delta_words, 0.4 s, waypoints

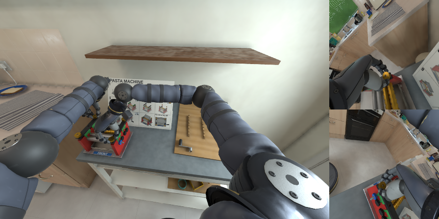R -237 407 301, 0 100 0, -88 0 -47, 17, tips 15 29 124, 24 61 125, 6 61 125, -10 40 63, -21 39 56. L -384 406 453, 0 100 0, 100 0 -3, 16, tips 13 -30 124, 24 -61 125, 6 -61 125, -9 -40 63, -21 -39 57. Base. Head -33 39. Camera 546, 0 63 78, 100 0 0

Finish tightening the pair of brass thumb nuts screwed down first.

R left 1 cw 23 close 16t505530488i497486495m499486493r500500496l500501497 L left 1 cw 23 close 16t505469487i498516494m499515492r500500496l500500497 B500500500 E501500
